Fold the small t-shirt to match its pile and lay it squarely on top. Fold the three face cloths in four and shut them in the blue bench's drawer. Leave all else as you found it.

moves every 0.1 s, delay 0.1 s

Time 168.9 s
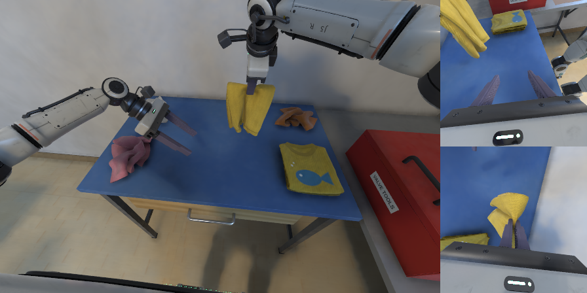C548 R522577380504590543510457590007e570520294 L473609349571570493490500401080e389561288 E506549

R492513498 L497499500
R496515496 L499499500
R498517494 L499500500
R499517492
R499517490
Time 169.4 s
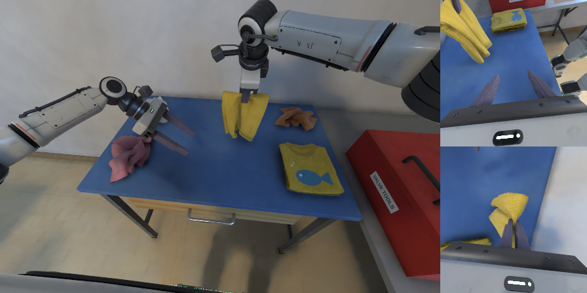C548 R519585378504591542510458590007e568523295 L472609349571570493490500401080e389560288 E506549

R499515488501500500500
R499514487503500500500
R499513486504500499500
R498512485504500499500
R498511484504500500500
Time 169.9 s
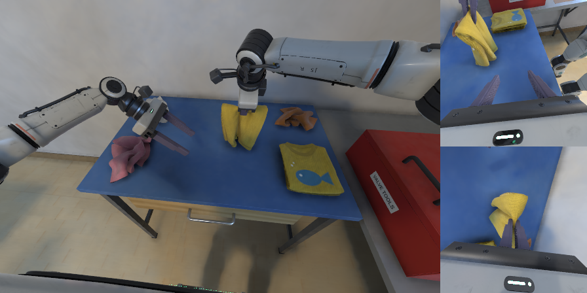C548 R518593371505588547509453588007e574526294 L472609349571570493490500401080e389560288 E506549

R498511484504500500500e510498497
R499511484504500500500
R498511484504500499500
R499513484504500499500
R499513484504500499500
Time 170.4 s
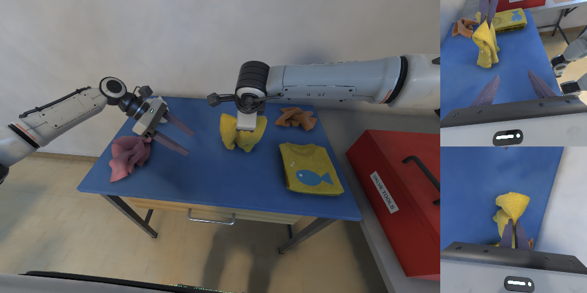C548 R517600362506584555509445583007e579526293 L472609349571570493490500401080e389560288 E506549

R498512484504500500500
R498512484504500500500
R499513485503500499500
R499514484503500499500
R498514484503500500500
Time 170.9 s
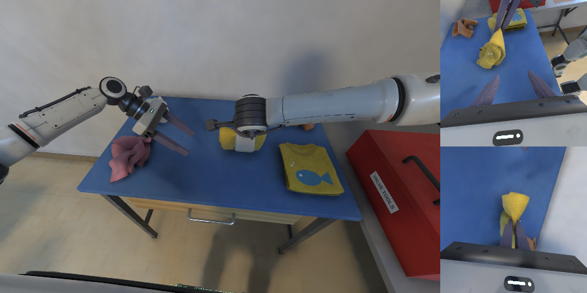C548 R516606354506580560508440579007e581528293 L472609349571570493490500401080e389560288 E506549

R498514484503500500500
R498514484503500499500
R498513484503500499500
R499513485503500500500
R499513485503500500500
